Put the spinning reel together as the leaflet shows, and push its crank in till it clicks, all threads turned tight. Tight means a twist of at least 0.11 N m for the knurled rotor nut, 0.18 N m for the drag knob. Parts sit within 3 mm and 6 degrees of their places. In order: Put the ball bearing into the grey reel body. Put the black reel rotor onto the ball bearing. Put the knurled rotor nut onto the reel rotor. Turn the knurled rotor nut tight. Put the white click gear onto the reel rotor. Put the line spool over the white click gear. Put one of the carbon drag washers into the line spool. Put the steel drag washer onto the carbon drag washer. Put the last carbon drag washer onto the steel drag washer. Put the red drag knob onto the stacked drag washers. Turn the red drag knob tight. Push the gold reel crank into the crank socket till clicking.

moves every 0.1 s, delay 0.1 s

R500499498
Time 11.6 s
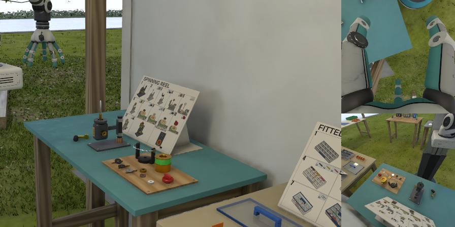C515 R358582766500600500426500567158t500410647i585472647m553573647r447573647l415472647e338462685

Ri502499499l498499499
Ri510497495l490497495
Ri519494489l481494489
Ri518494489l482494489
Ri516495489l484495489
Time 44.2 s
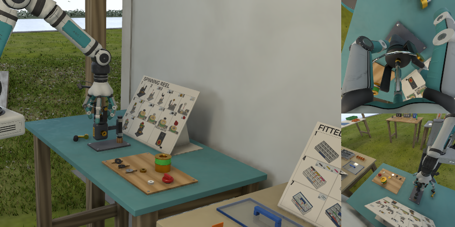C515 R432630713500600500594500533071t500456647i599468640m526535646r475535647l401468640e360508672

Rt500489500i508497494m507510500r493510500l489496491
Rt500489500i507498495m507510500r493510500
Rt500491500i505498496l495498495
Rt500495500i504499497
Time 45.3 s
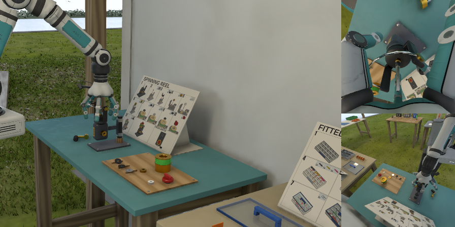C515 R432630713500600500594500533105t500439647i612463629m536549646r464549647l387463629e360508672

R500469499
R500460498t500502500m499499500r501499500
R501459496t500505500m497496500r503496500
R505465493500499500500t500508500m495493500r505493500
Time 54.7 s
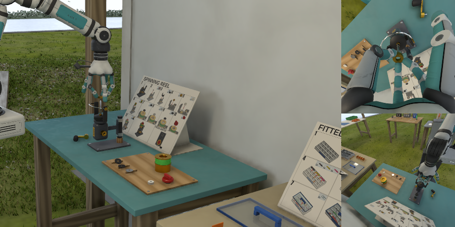C515 R432607713500600500579500561021t500481646i594470643m511515646r489515646l406470643e350504667

R500512499
R499516499r503498498
R499520499
R500520499
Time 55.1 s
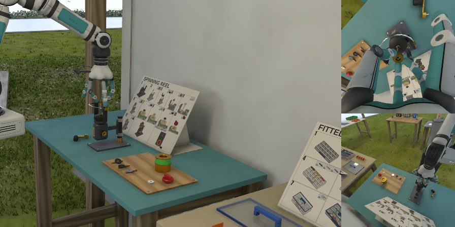C515 R432613713500600500579500561021t500481646i594470643m511515646r489515646l406470643e353505669

R500517499
R499512499
R499508499t500503499m498498499r501498499
R500504499t500501500m499499500r500499500
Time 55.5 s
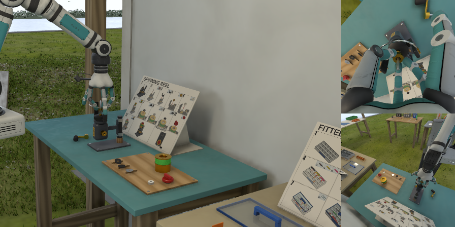C515 R432621713500600500579500561021t500481646i594470643m511515646r490515645l406470643e356506670

Rt500499500m500501500r500501500
Rr500501500
Rm501501500r500501500
Rt500499500r499501500
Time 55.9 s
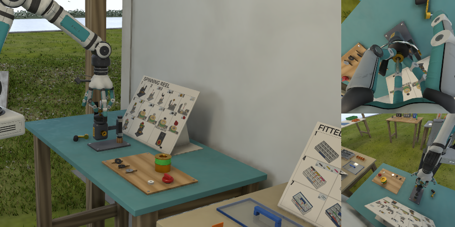C515 R432622713500600500579500561024t500480646i594470643m512516647r489516646l406470643e356506671

Rm501501500
hold
R499498498
R499493498
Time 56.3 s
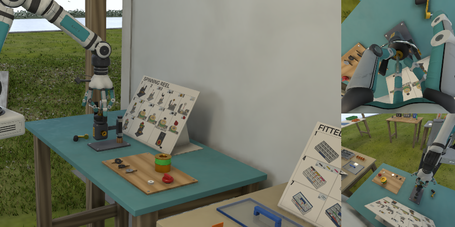C515 R432622713500600500579500561026t500479646i594470643m513517646r489517646l406470643e356506671

R499487499
R500480499i501500499l499500499
R500477499t500499500i510497494m501501500r499501500l490497494
R499481499i514495491l488496492
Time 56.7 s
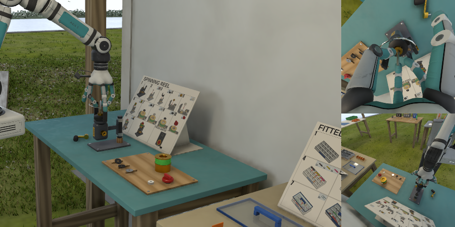C515 R432616713500600500579500561026t500479646i594470643m513517647r489517646l405470643e354505669

R499488499t500498500i514495490r498501501l488496492
R500493499i510497492
Ri506498495
Ri504499496l495498495
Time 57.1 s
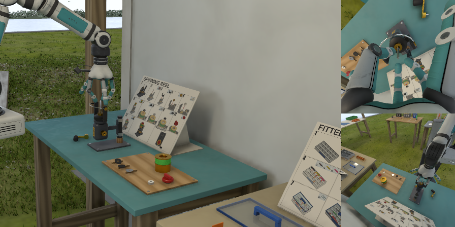C515 R432611713500600500579500561029t500477646i610465632m513518647r487518647l393465634e352505668

Ri502499498l495498495
Rm500501500r500501500
Rt500490504i503499497m506508503r494508503
Rt500469507m518525506r482526506
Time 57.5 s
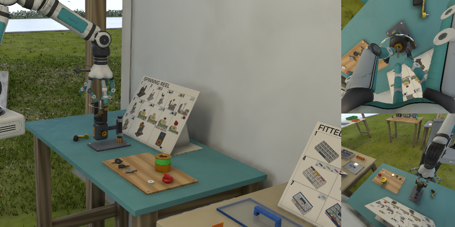C515 R432611713500600500579500561030t500477646i611464631m514519647r486519647l388464630e352505668

Rt500449504i502499498m531543504r470541504
Rt500449497m533545497r468544497
Rt500464494m523532494r476532494
Rt500480494r487518494
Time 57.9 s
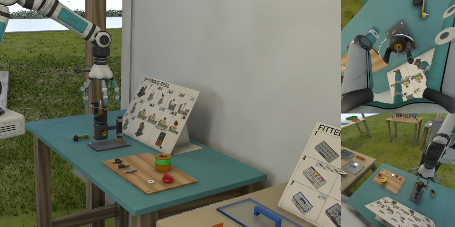C515 R432611713500600500579500561137t500422650i612463630m545562651r456561651l387463629e352505668

hold
hold
Rt500499500m501501499
R500501499t500511500m499498499r502498500
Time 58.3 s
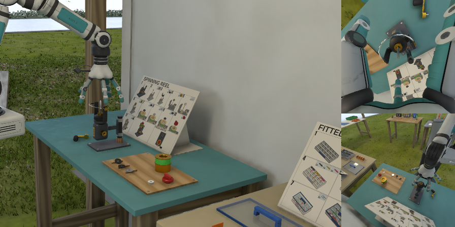C515 R432611713500600500579500561158t500409646i613463629m552572647r447573647l387463629e352505668

R500505499t500514501m497495500r504495500
R500508499t500512500m495493500r506492500
R500509499t500508500m494492500r506492500
R500510499500501499500t500506500m494492500r506492500
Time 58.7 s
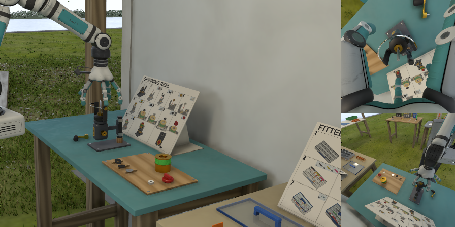C515 R432614713500600500579500561144t500423647i613463629m548566647r452566647l387463629e353505669

R499510499m494492500r506492500
R499509499501501500500t500504500m494491500r506491500
R499509499t500504500m494491500r506491500
R500510499500501500500t500506500m494491500r506491500
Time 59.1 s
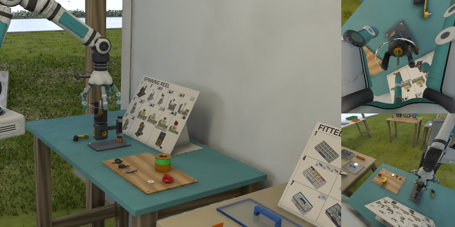C515 R432618713500600500580500560126t500429647i613463629m542557647r459557647l387463629e354505669

R500509499t500507500m493492500r507491500
R500509499t500507500m493491500r507491500
R499509499t500507500m493491500r507491500
R499510499500501500500t500508500m493491500r507491500
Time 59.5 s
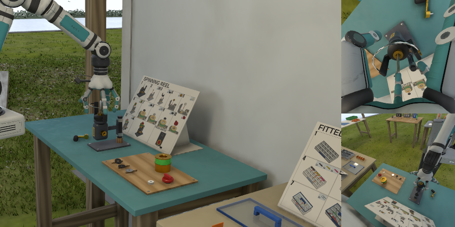C515 R432623713500600500581500559100t500437647i613463629m533545647r467545647l387463629e356506670

R500509499t500508500m493491498r507490498
R500509499t500508500m493490494r507490494
R500508499t500509499m493490490r507490490
R499507499t500510500m494491489r506491488
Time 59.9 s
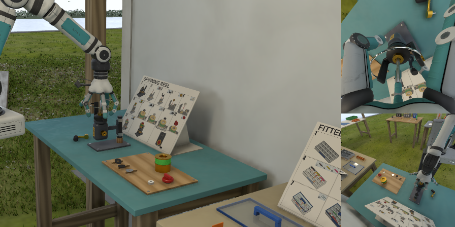C515 R432627713500600500581500558074t500447647i613463629m524533643r476533643l387463629e358507672

Rt500511495m494492491r506492491
Rt500511492m494492495r506492495
Rt500511489m494492498r505493499
Rt500510490m497495499
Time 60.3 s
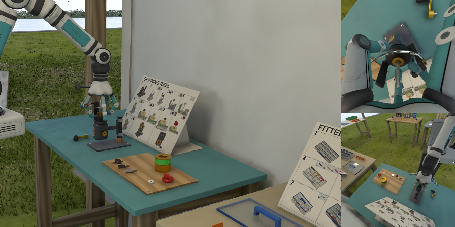C515 R432628713500600500581500558051t500460643i613463629m518524633r483524633l387463629e359507672

Rt500510494m498497500r502497500
Rt500509497
Rt500507499
Rt500495502m499499499r501499499
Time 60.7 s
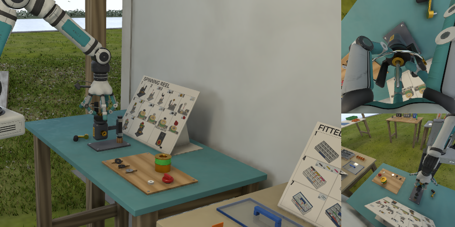C515 R432628713500600500581500558033t500474633i613463629m514519633r486519633l387463629e359507672

Rt500499501m499500500
Rt500503499
hold
Rr500500501
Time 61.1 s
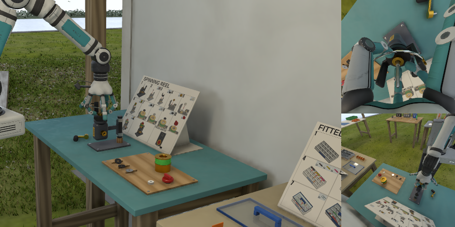C515 R432628713500600500581500558031t500475633i613463629m513519633r487518632l387463629e359507672

Rt500501500
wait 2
R500502499
R500504498t500502500m499498500r501498500
Rt500505500m497495500r503496500
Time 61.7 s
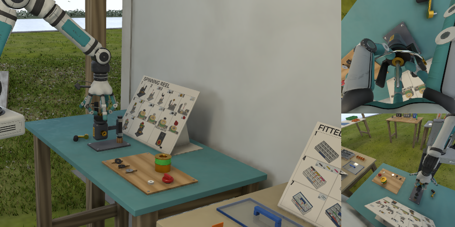C515 R432628713500600500581500558030t500477633i613463629m513519633r487518633l387463629e359507672

R499501499t500502499i499500501m499498499r501498499l501500501
Rt500501500i500501500m500499500l499500500
Rm500499499r501499499
R500499499t500503499i499500501m498497499r502497499l502501502
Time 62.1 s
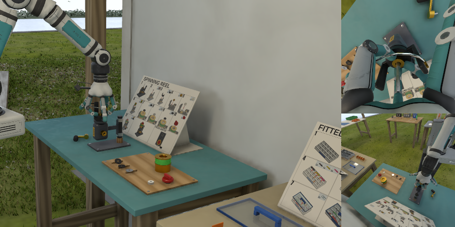C515 R432630713500600500581500558024t500480632i612463630m512516632r488516632l387463629e360508673

Rt500504498i497501503m497496498r503496498l506502505
Ri494501505l507502506
Rt500503498i493502506l507502505
R499499499501501500500i493502506l504501503
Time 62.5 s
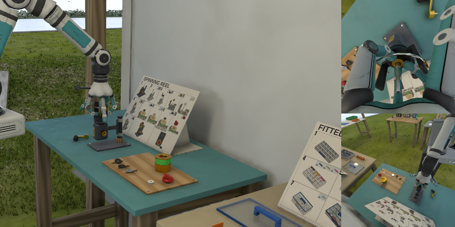C515 R432630713500600500581500558021t500481632i608465633m511515632r489515632l394466636e360508673

R499499499501504500500i495502504l502501502
R500499499500508500500t500503498i496501503
R500499499500519500500
R499499499500530500500
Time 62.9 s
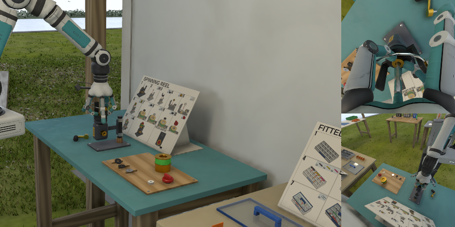C515 R432630713500600500585500553021t500481632i601467639m511515632r490515632l400468640e360508672

R499499499500542500500r502497498l501500500
R499499499500549500500
R500499499500553500500l502500501
R500499499500554500500l505501503
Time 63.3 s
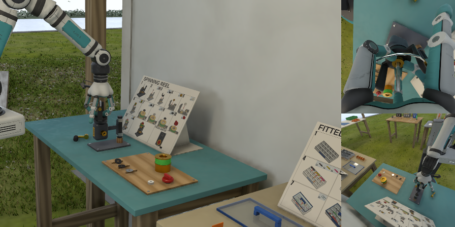C515 R432630713500600500600500499021t500481632i600467640m511515632r490515632l401468640e360508672

R499499499500554500500
R499499499501553500500
R500499499501553500500
R500499499500554500500t500503499r501496498l502501501
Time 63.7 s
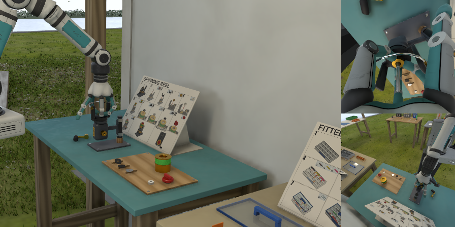C515 R432630713500600500570500428021t500481632i600467640m511515632r490515632l405469643e360508672

R500499499500554500500
R500499499500553500500
R500499499500553500500l502501501
R500499499500552500500
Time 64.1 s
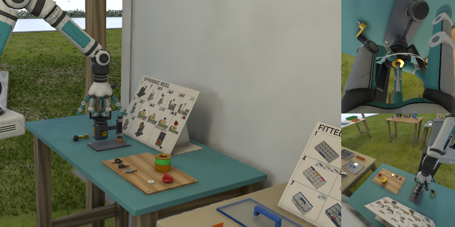C515 R432630713500600500498500400021t500481632i600467640m511515632r489514632l407470644e360508672

R500499499500546500500
R500499499500538500500t500502498r502497498
R500499499500525500500t500501499m499499499r501499499
R500499499500513500500t500499500m500501500r499500500l499500500
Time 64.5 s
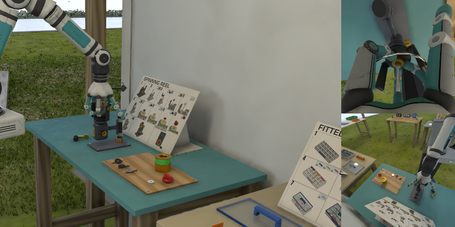C515 R432630713500600500441500419021t500482632i600467640m511515632r489515632l408470644e360508672

R500499499500502500500m501501500r499500500
R499499499500493500500t500499500r499501500
R499499499500481500500t500499500m501501500
R500499499500470500500t500496500m502503500r498503500
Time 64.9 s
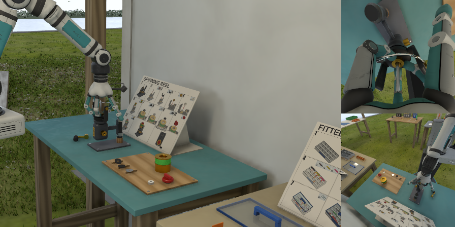C515 R432630713500600500429500429023t500480632i600467640m511516633r488516633l407470644e360508672

R500499499500459500500t500496500
R499499499500452500500i504499497l495498496
R499500499501449500500t500499500i506498495l488496491
R500500499501448500500i505499496l486495490
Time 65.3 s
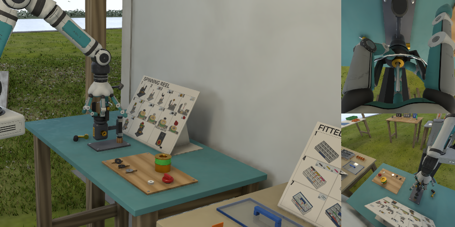C515 R432630713500600500480500402030t500476633i600467640m513518632r486518633l407470644e360508673

R500499499500447500500i504499497l489496492
R500499499500447500500i504499497l493498495
R499499499500447500500l496499497
R499499499500447499500i504499496
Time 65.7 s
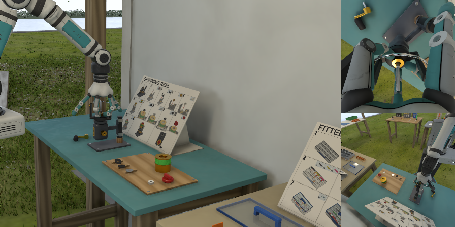C515 R432630713500600500555500416031t500476633i603466638m513519633r486519633l393465634e360508672

R499499499500448499500i504499496
R500499499500448500500
R500499499500447500500i505498496
R500499499500447500500l499500499
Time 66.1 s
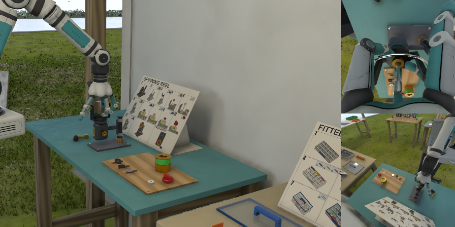C515 R432630713501600500598499478031t500476633i604466637m513519633r486519633l391465632e359508672

R499499499500448500500i504498497
R499499499499448500500i504499496
R500500499499447500500i503499497
R500500499500447500500i503499497
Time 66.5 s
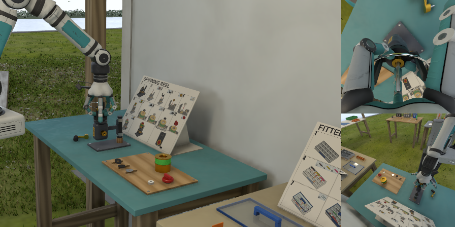C515 R432630713500600500585500553031t500476633i608465633m513519633r486519633l390465632e359508672

R500499499500448500500
R499499498500448500500
R499499499500447500500
R500499499500447500500l499499500
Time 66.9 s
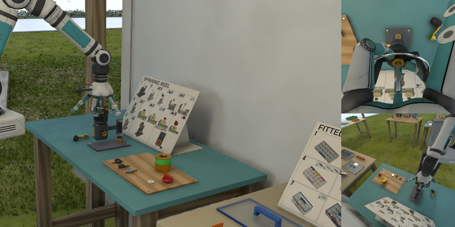C515 R432630713500600500533500595031t500476633i611464631m513519633r486519633l390465631e360508672

R500499499500448499500
R499499499500449499500i501500500
R499499499500455500500
R500499499500463500500t500502500i501500499m499499500r501498500l498499498
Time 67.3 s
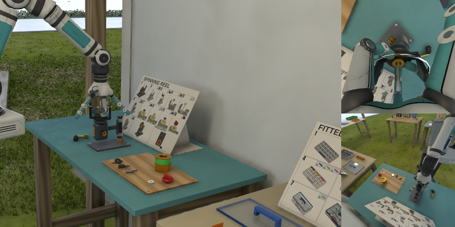C515 R432630713501600500449500586031t500476633i612463630m513519633r486519633l389464631e359508672

R500499499500476500500t500505500m497496500r503496500
R499499499500487500500t500505500
Rt500501499m500499499r501499499
Rt500502498i501500499m499498498r502498498l501501501
